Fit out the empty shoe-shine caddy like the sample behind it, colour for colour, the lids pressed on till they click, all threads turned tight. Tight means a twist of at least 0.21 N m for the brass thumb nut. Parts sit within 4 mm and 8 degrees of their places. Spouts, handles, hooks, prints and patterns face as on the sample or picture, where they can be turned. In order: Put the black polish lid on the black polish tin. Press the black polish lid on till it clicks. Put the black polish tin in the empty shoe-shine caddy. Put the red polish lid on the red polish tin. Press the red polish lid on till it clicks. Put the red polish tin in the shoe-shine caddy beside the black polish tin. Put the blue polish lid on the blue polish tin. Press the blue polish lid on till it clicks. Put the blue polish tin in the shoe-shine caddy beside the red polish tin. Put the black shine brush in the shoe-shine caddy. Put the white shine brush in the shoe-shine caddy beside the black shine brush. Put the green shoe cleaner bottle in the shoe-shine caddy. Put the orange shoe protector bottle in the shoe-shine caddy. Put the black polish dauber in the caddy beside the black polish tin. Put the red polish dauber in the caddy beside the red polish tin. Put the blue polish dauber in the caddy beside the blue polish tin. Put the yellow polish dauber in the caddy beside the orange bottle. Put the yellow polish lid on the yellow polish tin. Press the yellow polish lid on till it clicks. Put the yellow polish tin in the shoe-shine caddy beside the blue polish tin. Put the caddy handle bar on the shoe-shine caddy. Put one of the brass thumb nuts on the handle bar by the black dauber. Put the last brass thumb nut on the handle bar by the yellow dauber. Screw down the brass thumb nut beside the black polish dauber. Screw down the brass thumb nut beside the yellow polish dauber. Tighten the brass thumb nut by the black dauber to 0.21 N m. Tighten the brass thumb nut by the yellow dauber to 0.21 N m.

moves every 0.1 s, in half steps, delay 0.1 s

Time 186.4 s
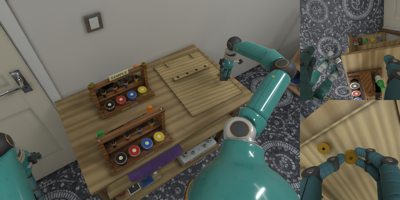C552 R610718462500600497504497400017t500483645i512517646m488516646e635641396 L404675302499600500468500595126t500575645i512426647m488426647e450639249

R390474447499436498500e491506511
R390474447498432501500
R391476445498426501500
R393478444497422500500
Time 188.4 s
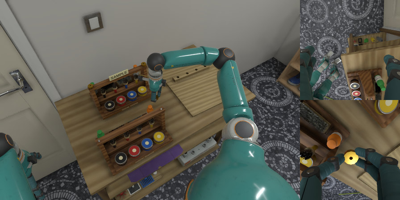C552 R506692401501600503517497598017t500483645i512517646m488516646e578643416 L404675302499600500468500595126t500575645i512426647m488426647e450639249

R419478429500418500500e407494477
R418478425500420500500
R414476420498418501500
R413476419500420500500
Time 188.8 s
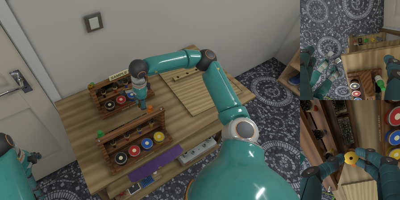C552 R491688388499600503465497594017t500483645i512517646m488516646e558642411 L404675302499600500468500595126t500575645i512426647m488426647e450639249

R413476416500424500500
R415476412500426500500
R417478411500432500500e416488425
R418476412500438500500
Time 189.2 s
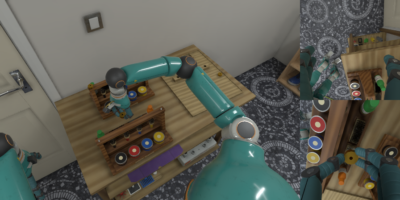C552 R470682368498600502415497553017t500483645i512517646m488516646e536641399 L404675302499600500468500595126t500575645i512426647m488426647e450639249

R425482417500446500500
R433490423500456500500
R451500442498470501500
R469510463500482503500
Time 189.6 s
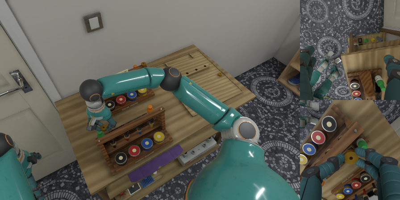C552 R453679350498600500401498515017t500483645i512517646m488516646e520639380 L404675302499600500468500595126t500575645i512426647m488426647e450639249

R486508486
R496504498500498500500
R500500500
hold
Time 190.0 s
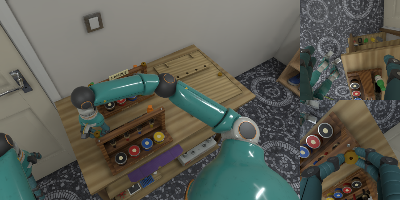C552 R449680345497600500400497507017t500483645i512517646m488516646e516640375 L404675302499600500468500595126t500575645i512426647m488426647e450639249

hold
hold
R502504493
R503508485498500501500
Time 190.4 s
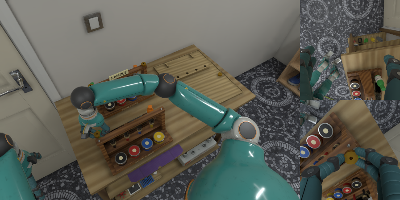C552 R449680345497600500400497507017t500483645i512517646m488516646e516640375 L404675302500600500468500595126t500575645i512426647m488426647e450639249

R503512485497500500500
R502514490
R500516494
R502514499
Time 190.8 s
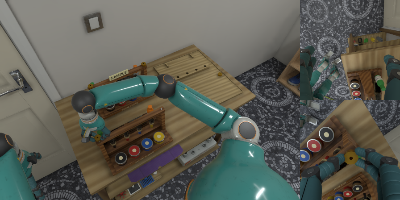C552 R449683342497600499400498507017t500483645i512517646m488516646e516641375 L404675302500600500468500595126t500575645i512426647m488426647e450639249

R500512500
R500512500
R500508500
hold
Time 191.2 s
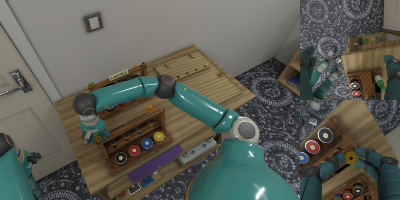C552 R449685342497600499400498507017t500483645i512517646m488516646e516643376 L404675302500600500468500595126t500575645i512426647m488426647e450639249

hold
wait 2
R500502500500514500500t500508497i500494498m500494498
R500502500500536500500t500501500i500499500m500499500
R500500500500570500500t500501500m500499500
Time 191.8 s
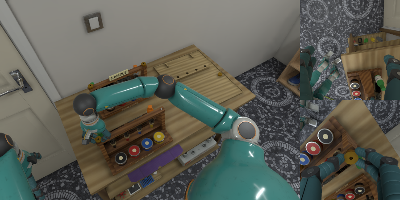C552 R449685342497600499401497515017t500482645i512517646m488517646e516643376 L404675302499600500468500595126t500575645i512426647m488426647e450639249

R500500500500600500500t500501500i500499500m500499500
R500502500501616502500
R499502498501620502500
R499502498500620503500t500502499e502484493
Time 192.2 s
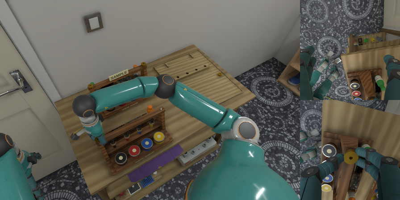C552 R449685342497600501436497577019t500481646i512518647m488518647e516642375 L404675302500600500468500595126t500575645i512426647m488426647e450639248

R500502500498620501500
R500500500498618501500t500503499i500498499m500498499
R499500498500618500500m500497499
R499500498501618502500i500497499
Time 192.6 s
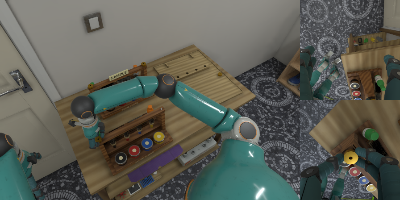C552 R449685342499600502519498598019t500481645i512518646m488517647e516639374 L404675302500600500468500595126t500575645i512426647m488426647e450639249

R500500500501620502500t500504499
R500500500498620501500
R500500500498618501500t500505498m500497499
R500500500500618500500i500497499
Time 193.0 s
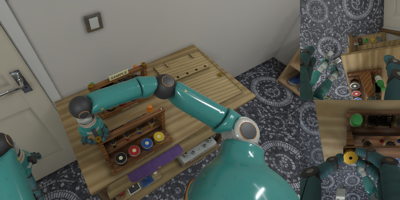C552 R449686342501600502588498548019t500481646i512517646m488517646e515638372 L404675302500600500468500595126t500575645i512426647m488426647e450639249

R500500500501618502500m500497499e502486493
R500500500501620502500t500506498
R500500500498620501500i500497499
R498500501498618501500
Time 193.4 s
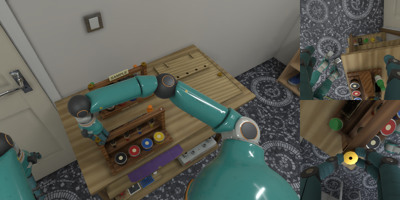C552 R449686342503600501593498463019t500481645i512517646m488517646e515635370 L404675302499600500468500595126t500575645i512426647m488426647e450639248

R498500501500620503500t500507498i500496499m500497499
R500500500501620502500m500496499
R501500502500618500500
R500500500498618501500t500507498e510482502
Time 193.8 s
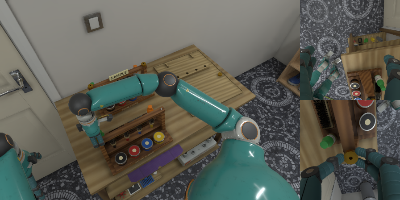C552 R449686343502600499541498409018t500482645i512517646m488517646e516634371 L404675302499600500468500595126t500575645i512426647m488426647e450639248

R500500500500620503500
R500500500500620503500t500508498
R500500500498610501500i500495499
R500500500500570500500
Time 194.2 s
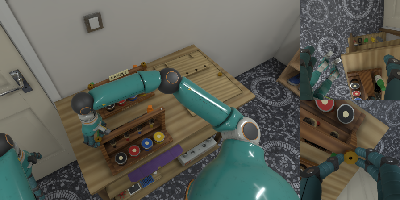C552 R449686343500600497447497415018t500482646i512517646m488517646e518630371 L404675302499600500468500595126t500575645i512426647m488426647e450639249

R498500501500526500500m500495499
Rt500508497
Rt500509497
Rt500505497i500499499m500499499 Lt500496500i500504500m500504500
R498500501500498500500t500499498i500505500m500506499 Lt500488500i500512500m500512500
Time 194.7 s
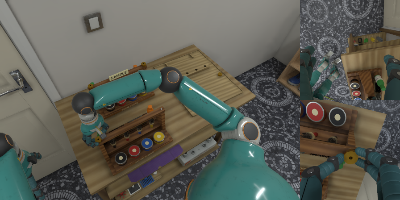C552 R449686343499600497430497428018t500482646i512517647m488517647e519629371 L404675302499600500468500595126t500575645i512426647m488426647e450639249

R498500501500496500500t500497498i500506500m500507499 Lt500488500i500512500m500512500
Rt500496499i500507500m500508500 Lt500490500i500511500m500511500
R500494500t500495500 Lt500493500i500511500m500511500
R503478500t500495501 Lt500494500i500511500m500511500
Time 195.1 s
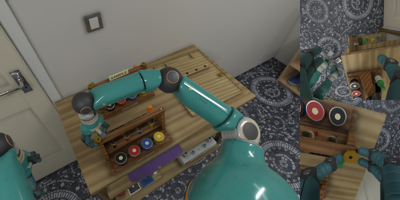C552 R449686343499600497432497427028t500478644i512524646m488524646e519629371 L404675302500600500468500595104t500561646i512440647m488440647e450639248

R506462508 Lt500495500i500511500m500511500
R528464536500496500500 Lt500494500i500511500m500511500
R551478570500492500500t500499501 Lt500493500i500511500m500511500
R568496589500488500500 Lt500492500i500511500m500511500
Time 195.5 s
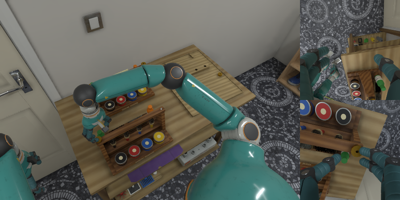C552 R451680346499600497433497426034t500475645i512525646m488526646e522626374 L404675302500600500468500595086t500555646i512452647m488452647e450639248

R576508596500484500500e578490586 Lt500491500i500512500m500512500
R578518596500484497500 Lt500491500i500512500m500512500
R579520593500484497500 Lt500491500i500512500m500512500
R579522593500482497500 Lt500491500i500506500m500506500
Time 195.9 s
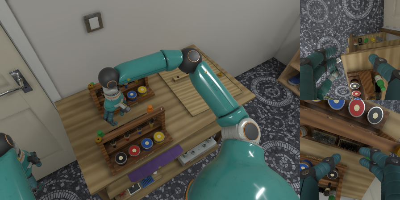C552 R467680365499600497441497420035t500474646i512525646m488526646e538624392 L404675302500600500468500595062t500545646i512466647m488466647e450639249

R582520593500480500500 Lt500489500i500505500m500505500
R585522591500478500500 Lt500488500
R583520589502478499500 Lt500496499i500505499m500505499
R585522588500478497500 Lt500486496i500512497m500512497
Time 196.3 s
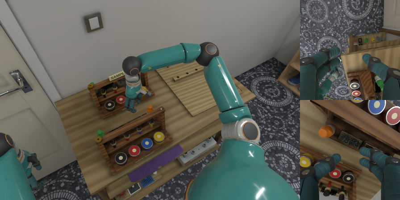C552 R488686387499600497455497411034t500474646i512525646m488526646e558628406 L404675302500600500468500595040t500531646i512474647m488474647e450639248

R586520587500476497500e591520530 Lt500497500i500499500m500499500
R588520585500476497500e593520523
R589520584502476499500e594524518 Li500494501m500494501
R591522583500476500500e591528512 Lt500501500
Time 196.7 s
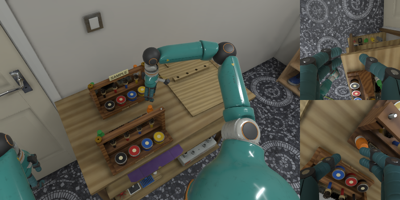C552 R507690405501600497471497404034t500474646i512525646m488526646e578633412 L404675302500600500468500595034t500527646i512475647m488475647e450639248

R592522582499474498500
R594522580502474499500
R596520579502474499500
R597520578502474499500
